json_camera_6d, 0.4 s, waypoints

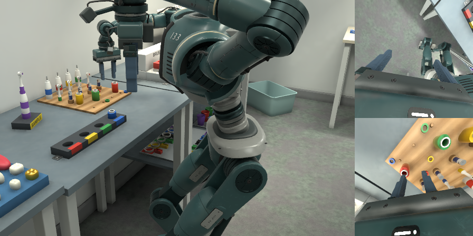R -303 -183 1634, -2 91 40, -83 21 -51, 41. L -95 -88 800, -1 92 40, -8 -40 91, 110. Base. Camera 1381, 1 -92 -40
{"right": {"position": [-0.303, -0.183, 1.634], "rotation": [0.552, 0.346, -0.759, -0.834, 0.208, -0.511], "gripper": 0.041}, "left": {"position": [-0.095, -0.088, 0.800], "rotation": [-0.997, 0.019, -0.074, -0.075, -0.403, 0.912], "gripper": 0.110}, "base": [0.000, 0.000, 0.000]}

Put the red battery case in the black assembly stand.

{"right": {"position": [-0.279, -0.184, 1.647], "rotation": [0.409, 0.372, -0.833, -0.913, 0.158, -0.377], "gripper": 0.041}, "left": {"position": [-0.095, -0.088, 0.800], "rotation": [-0.997, 0.018, -0.074, -0.075, -0.403, 0.912], "gripper": 0.110}, "base": [0.000, 0.000, 0.000]}
